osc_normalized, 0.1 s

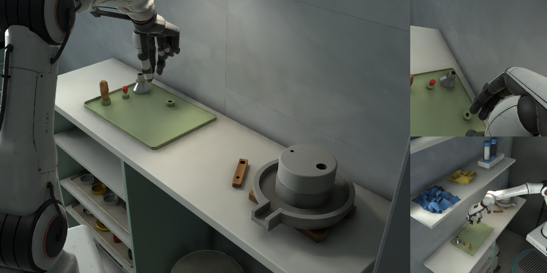R 478 557 154, 1 -2 -100, 63 78 -1, 29, tips 21 41 176, 34 91 178, 9 91 178, -14 57 94, -31 55 85. Camera 92 -652 728, 35 77 -53, 91 -42 0

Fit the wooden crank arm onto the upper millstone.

[-0.041, 0.140, -0.039, 0.002, 0.006, 0.056, 0.58, 0.000, 0.000, 0.000, 0.000, 0.000, 0.000, 0.000, 0.000, 0.000, 0.000, 0.000, 0.000, 0.000, 0.000, 0.000]
